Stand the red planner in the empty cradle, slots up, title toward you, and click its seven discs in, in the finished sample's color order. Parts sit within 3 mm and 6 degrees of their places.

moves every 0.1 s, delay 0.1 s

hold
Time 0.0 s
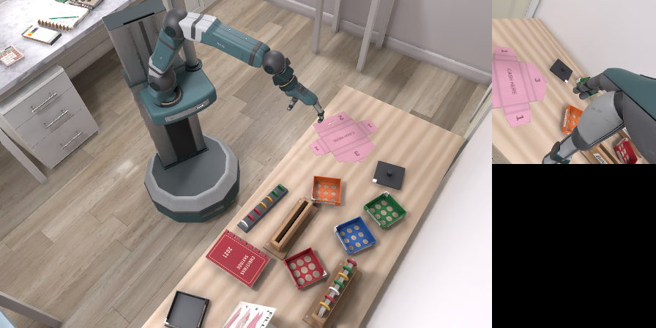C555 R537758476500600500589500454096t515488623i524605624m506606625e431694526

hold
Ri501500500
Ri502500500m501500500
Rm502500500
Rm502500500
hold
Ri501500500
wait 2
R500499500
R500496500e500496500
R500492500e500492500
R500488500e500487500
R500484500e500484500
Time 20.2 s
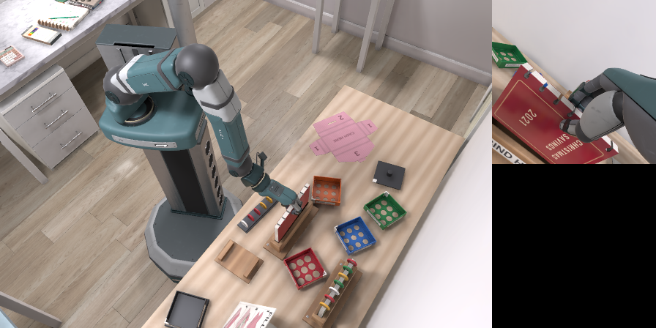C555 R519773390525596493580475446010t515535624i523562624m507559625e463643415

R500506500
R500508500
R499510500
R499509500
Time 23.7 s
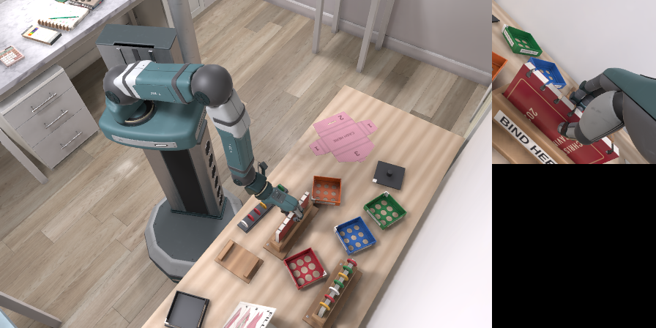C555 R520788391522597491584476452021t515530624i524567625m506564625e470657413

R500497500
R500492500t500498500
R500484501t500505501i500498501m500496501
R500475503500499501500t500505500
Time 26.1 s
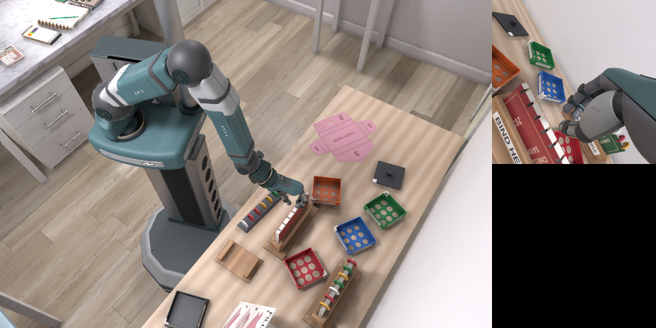C555 R517770383512598486596485475012t515533624i524560625m506560625e457638404

B562499461
B559500462
B551500466
R500499501 B540501472
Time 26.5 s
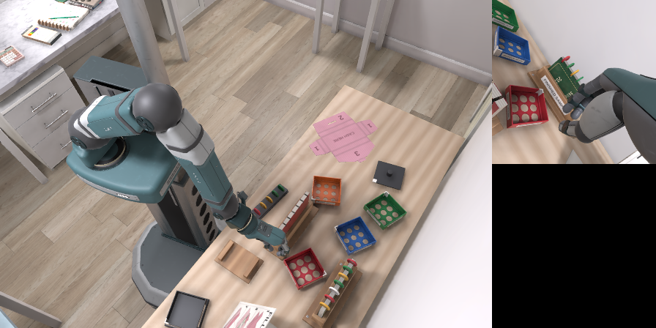C555 R500770347510598485592485465012t515533624i524560625m506560625e443638375

B527501480
B514501490
R501500502 B505501500
B504501511
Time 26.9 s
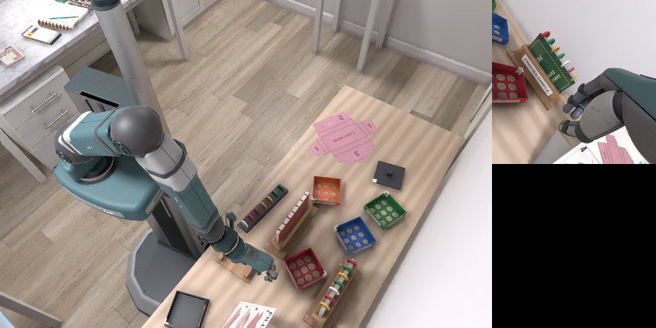C555 R495770337510598484591485462012t515533624i524560625m506560625e439638366

B509502523
R499500499 B515502534
B520502545
R500500501 B523502554
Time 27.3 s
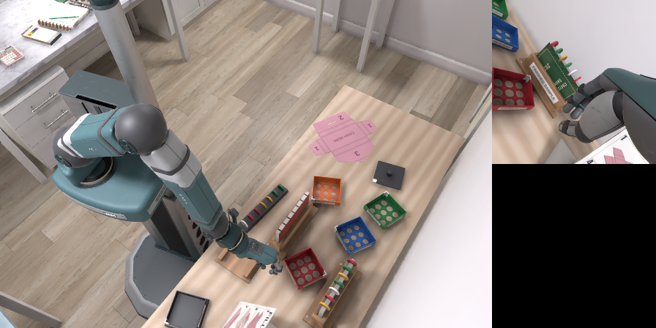C555 R500770343511598485594485471012t515533624i524560625m506560625e441638366

B526503562
R500500501500500500500 B529503569
B532503573
B533503576
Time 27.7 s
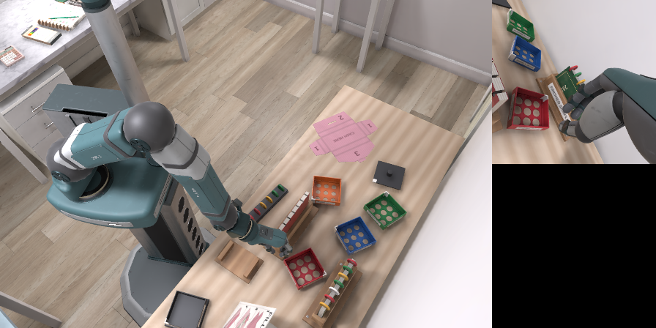C555 R507770356514598488598485490012t515533624i524560625m506560625e445638368

B534504580
R501500501 B534504581
B534504578
B532503574
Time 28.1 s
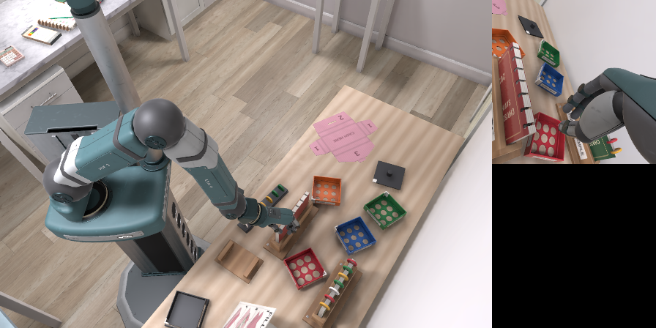C555 R513770372516598491598485511012t515533624i524560625m506560625e449638369

B530503570
R500499500 B528503565
B525503558
B521502548
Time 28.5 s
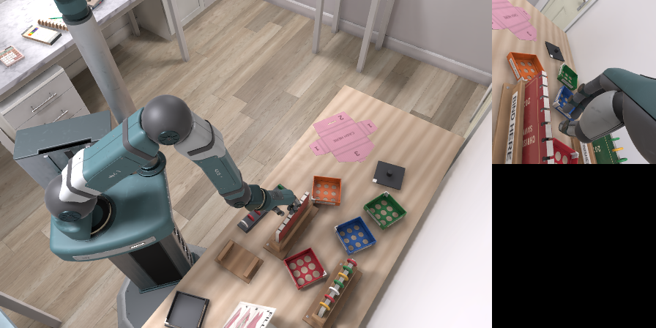C555 R514770387517598495594485532012t515533624i524560625m506560625e452638372

B517502538
R499500500 B512502529
B508501519
B503501508
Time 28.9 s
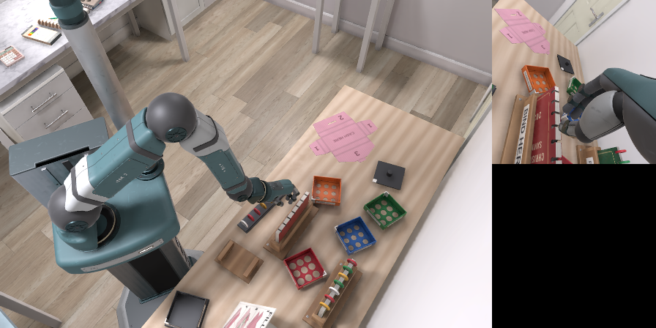C555 R514770395518598496590485541012t515533624i524560625m506560625e454638373

R500500499
hold
hold
R498504504499498500500 B500500500
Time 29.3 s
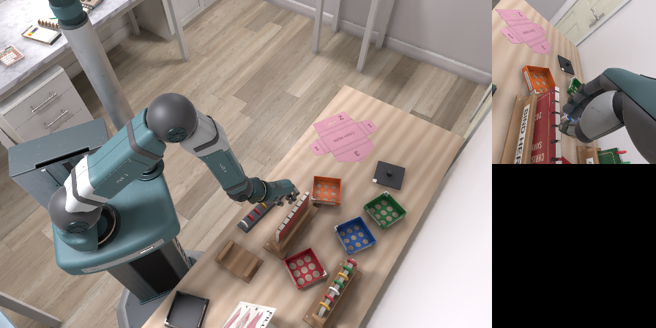C555 R514770395518598496590485542012t515533624i524560625m506560625e455638373

R495509509498496500500
R491518517497493501500
R488526525496490501500
R484533533494487502500
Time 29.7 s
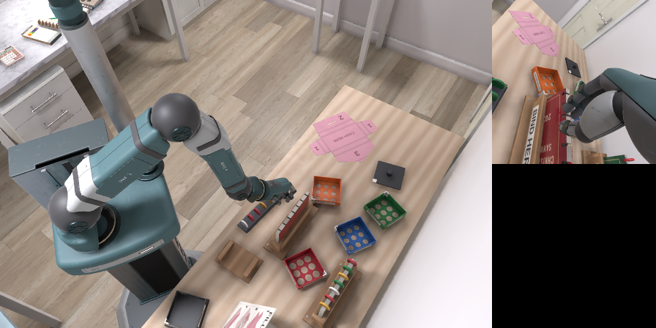C555 R511777401518598494585488550012t515533624i524560625m506560625e457643378

R482536536493485502500
R482535535494485501500
R484531531495487501500
R488522523497491501500
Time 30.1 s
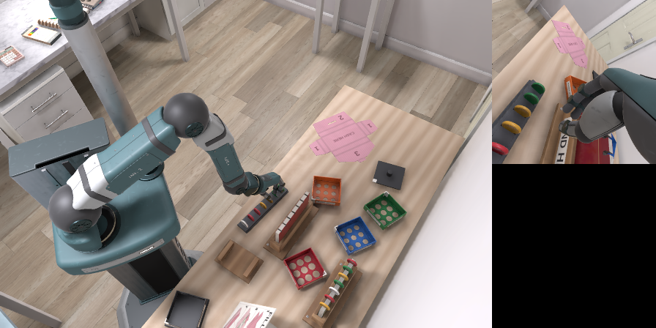C555 R504791414518598488574495568012t515533624i524560625m506560625e458655388

R492513514498494500500
R496506507
hold
hold
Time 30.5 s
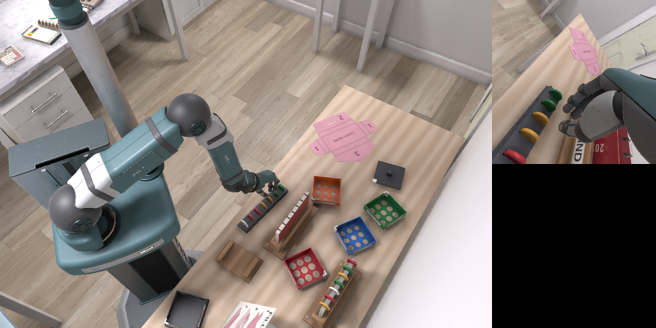C555 R502795417519597487570496571012t515533624i524560625m506560625e458658391

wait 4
R500499499
hold
hold
R500500500
hold
R500502501
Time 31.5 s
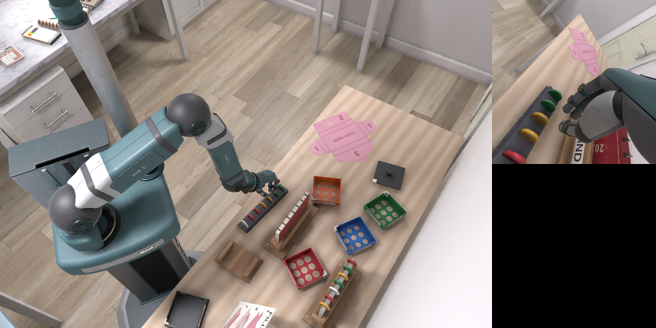C555 R502795417519597487570496571012t515533624i524560625m506560625e458658391

R500506502
R499512503
R499518505500499501500
R499521506
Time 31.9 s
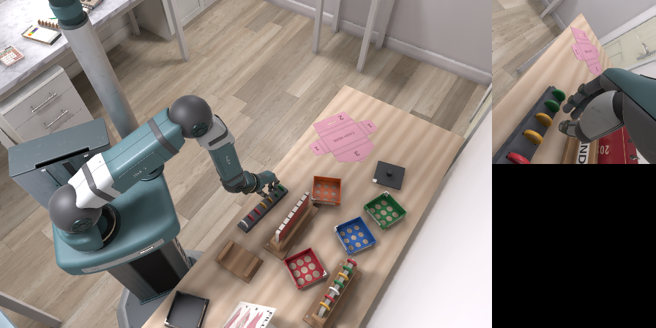C555 R502799419518598487570496572012t515533624i524560625m506560625e459662393

R498522505500499500500
R498519503
R498514501
R499509501t500504500i500495500m500496500
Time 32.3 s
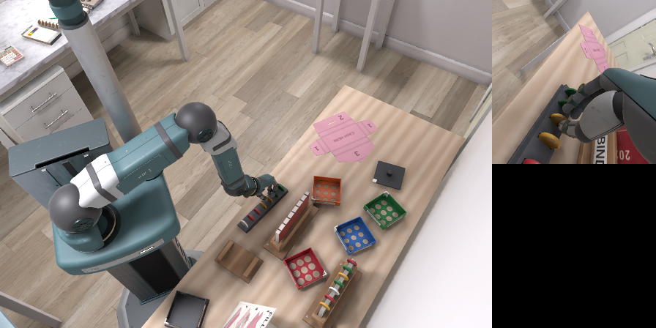C555 R501807420518598488569496572012t515533624i524560625m506560625e460670394

R499505501
R500503500t500504500i500494500m500496500
Rt500504500i500494500m500496500
Rt500499500i500499499m500496500
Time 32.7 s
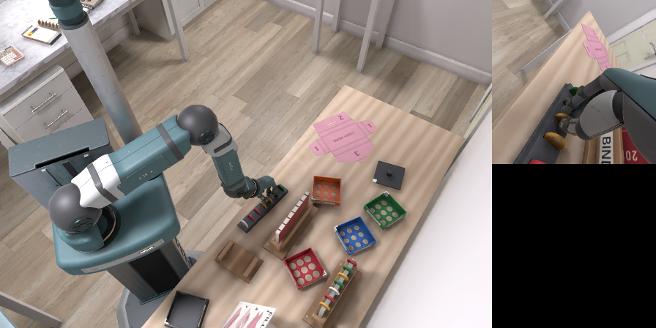C555 R501809420518598488569496572004t516537624i524555626m506556625e460671395

Rt499500500i500497499m499500500
Rt500509497i499495498m500498498
R500497500t501518494i498491497m500495497
R500493500t502522492i497489496m500492496
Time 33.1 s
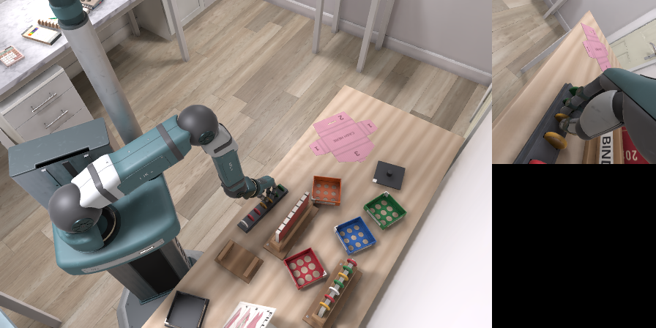C555 R501809420518598488569496572001t515538624i524554626m507555625e460671395

R500484498t502520492m499491496
R500475495499499499500i497488495
R500467487498498496500
R501464476496497493500t503519492m499490495
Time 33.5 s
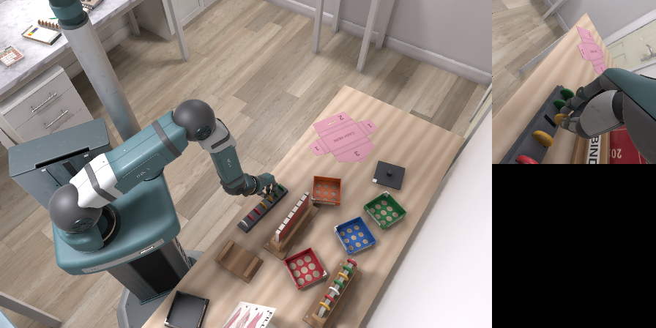C555 R501801419520597487568496573000t515539624i525553626m506555625e459665394

R502464467494496491500
R503467461492496489500
R503470458491496489500
R503472457491496488500
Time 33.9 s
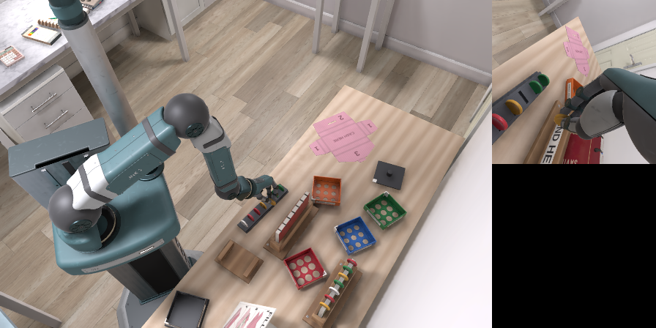C555 R503785403536591480562493578000t515538624i525552626m507555625e458650384

R504473456490497488500
R504474455489497488500
R504480457489498489500
R503490462490499491500
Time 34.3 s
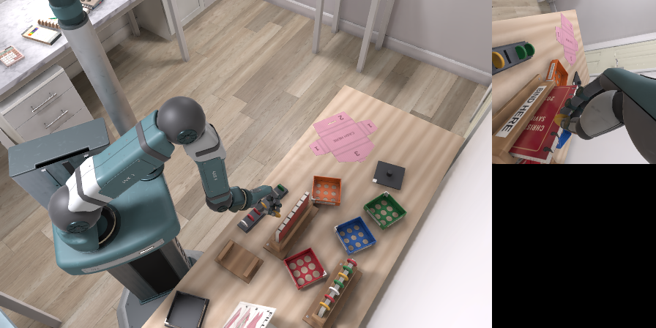C555 R505774385552580469558494581000t515538624i525552626m507555625e458644374

R502500472492500494500
R501507485496500497500
R501508495
R500505499t504520492
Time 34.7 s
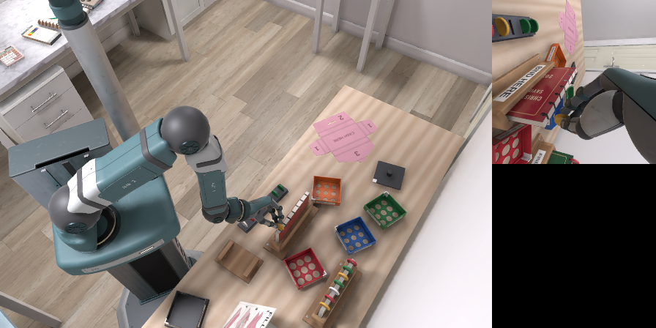C555 R507775378557574465557496582000t515538624i525552626m507555625e461646370

hold
hold
hold
R499500501502501501500
R498500502503503503500
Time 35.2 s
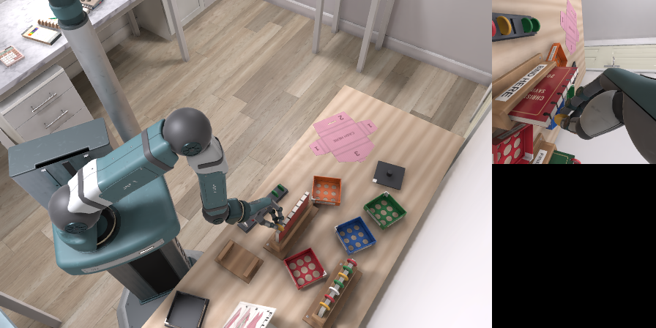C555 R506776378556575465557495582000t515538624i525552626m507554625e461647371

R498501501503502503500
R499502500
R500505500
R500507500
